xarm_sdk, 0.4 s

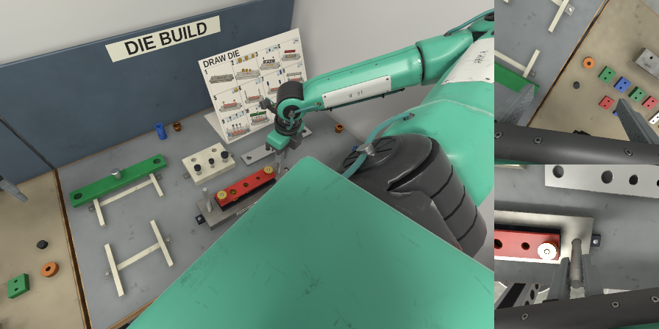R 347 -464 112, 0 0 -100, 2 -100 0, 15. L 600 140 254, 0 0 -100, -15 99 0, 110. Base. Head -47 53. Camera 106 -56 686, 41 -44 -80, -73 -69 0
right.set_servo_cartesian([346.5, -464.5, 112.2, -179.9, -0.1, 1.0])
right.set_gripper_position(119)
left.set_servo_cartesian([600.1, 140.1, 253.5, 179.8, 0.0, -171.2])
left.set_gripper_position(850)
base.move(0.0, 0.0, 0.0)
head.move(-46.7, 52.8)

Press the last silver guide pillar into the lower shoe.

right.set_servo_cartesian([346.4, -463.6, 119.3, -179.9, 0.0, 1.0])
right.set_gripper_position(235)
left.set_servo_cartesian([599.9, 140.5, 253.4, 179.8, 0.0, -171.2])
base.move(-0.1, 0.0, 0.0)
head.move(-46.6, 52.7)
